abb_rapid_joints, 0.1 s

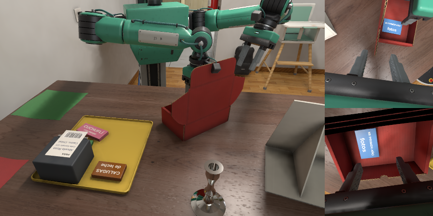R joints 103 10 -100 80 104 -85 46, 619 35 114, 0 0 -100, 37 -93 0, 68. L joints 105 48 -89 93 111 -80 -25, 640 207 226, 13 -39 -91, -95 -32 0, 44. Torso joints 456. Base. Camera 1264 -242 504, -82 18 -54, 23 97 -2
T_ROB_R: MoveAbsJ [102.8,10.1,-99.7,79.5,103.7,-85.2,46.2], vmax, fine, tool0;
T_ROB_R: g_MoveTo 67.9;
T_ROB_L: MoveAbsJ [105.4,47.7,-89.4,92.7,111.2,-79.6,-25.2], vmax, fine, tool0;
T_ROB_L: g_MoveTo 44.1;
Set_torso [456.5];
Set_base [0.0,0.0,0.0];

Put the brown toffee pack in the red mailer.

T_ROB_R: MoveAbsJ [102.9,16.6,-99.4,83.4,102.9,-86.1,37.7], vmax, fine, tool0;
T_ROB_L: MoveAbsJ [105.4,47.7,-89.3,92.7,111.2,-79.6,-25.2], vmax, fine, tool0;
Set_base [-0.1,-0.1,0.0];
